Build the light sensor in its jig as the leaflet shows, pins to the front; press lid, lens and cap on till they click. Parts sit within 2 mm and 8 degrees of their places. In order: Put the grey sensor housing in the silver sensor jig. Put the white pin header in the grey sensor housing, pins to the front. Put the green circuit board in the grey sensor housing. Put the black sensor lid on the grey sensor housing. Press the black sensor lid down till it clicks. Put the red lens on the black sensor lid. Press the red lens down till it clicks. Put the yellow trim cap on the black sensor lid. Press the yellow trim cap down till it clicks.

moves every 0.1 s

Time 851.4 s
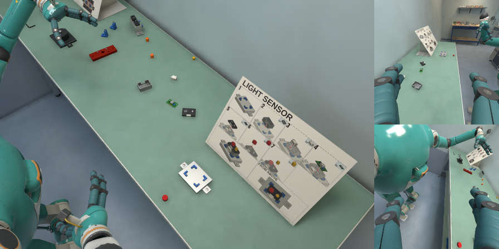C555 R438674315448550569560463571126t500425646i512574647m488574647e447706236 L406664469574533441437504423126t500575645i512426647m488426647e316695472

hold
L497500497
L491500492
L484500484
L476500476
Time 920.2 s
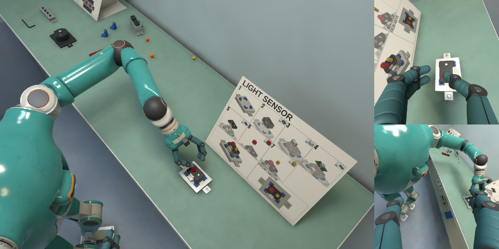C555 R448674283481550584584463541126t500425646i512574647m488574647e424706208 L512717367554576464425525439024t500521645i512480646m488479646e446677453

L500509500
L500509500
L500508500
L500508501t500502501
hold
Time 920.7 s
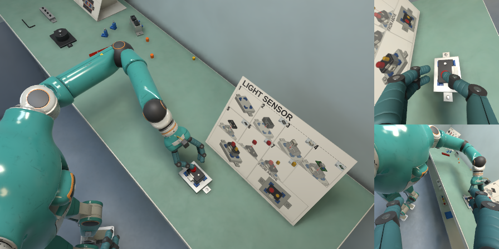C555 R447674283481550584584463541126t500425646i512574647m488574647e424706208 L511719366555575464425525439022t500519644i512480646m488479646e446678454

Lt500504502
hold
L501505502501499501500t500505502
L501499502t500506502
L501490503501499501500t500503501i500499500
L501480510501496503500t500497499i500503499m500503499
L500474519501492505500t500488496i500507498m500508498
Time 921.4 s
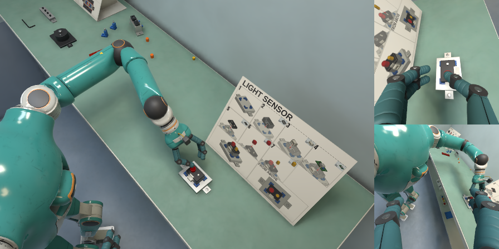C555 R448674283481550584584463541126t500425646i512574647m488574647e424706208 L512715369554577466426523436025t500522645i512480646m488480646e446676454

L500477533501487507500t500482493i500512496m500512496
L501481545501484508500t500500501i500499501m500500501
L501485551501484508500t500508503
L501489552501484507500m500494503e480486514
L501492553502483507500m500497501e482488512
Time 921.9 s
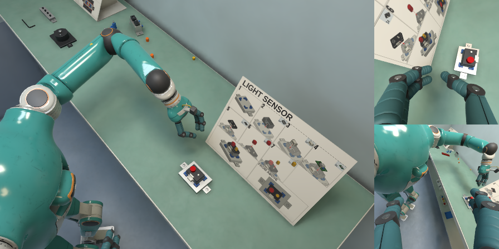C555 R448674283481550584584463541126t500425646i512574647m488574647e424706208 L512706392550584481444515419018t500518645i512482646m488483646e437668460

L501494553502482506500e483491510
L501495553502482505500e484493509
L501497553502482505500e485494508
L501498554503482504500
L501499554503482503500
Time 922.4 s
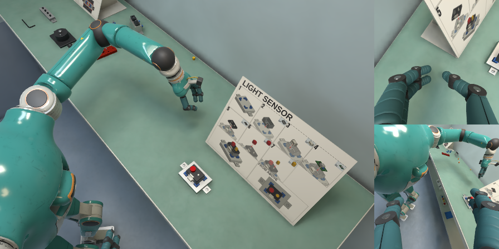C555 R448674283481550584584463541126t500425646i512574647m488574647e425706208 L513703421545589500472514405021t500520645i512482646m488482647e428664465

L501500554503482503500
L501501553503482502500
L501503553504482501500
L501503553504481501500
L500504553504481500500
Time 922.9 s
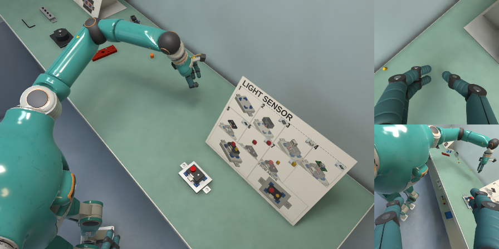C555 R448674283481550584584463541126t500425646i512574647m488574647e425706208 L513704451538590519504519402021t500520645i512482646m488482647e423664468

L501505553504482499500
L501507554505482498500
L501508553505482498500e497500501
L500509553505483497500
L501510551506483496500
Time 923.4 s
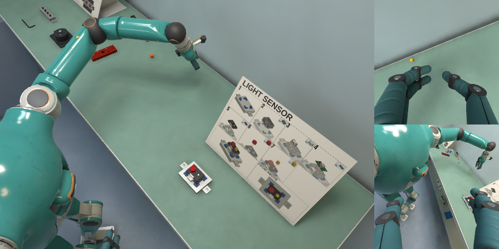C555 R448674283481550584584463541126t500425646i512574647m488574647e424706208 L513708480532587538537525411021t500520645i512482646m488482647e422665469

L501515551506483496500
L501516550506483495500
L500520548506484494500
L501524543506485494500
L501526533506487495500
